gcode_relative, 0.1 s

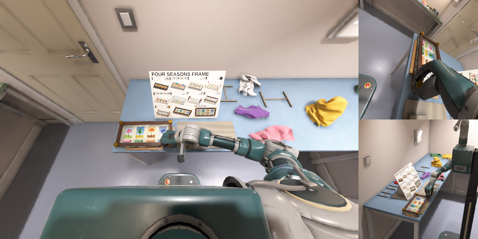R 303 54 832, -2 1 -100, 26 97 0, 23, tips 15 28 125, 23 66 125, 4 65 125, -10 40 66, -21 39 59. Base. Head 0 62. Camera 116 -2 1496, 47 0 -88, 0 -100 0

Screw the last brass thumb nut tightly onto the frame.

G91 G1 X1.3 Y-0.7 Z0.1 A-0.1 B-0.3 C5.0 S28.0
M100 (base) -0.3 0.0 0.0
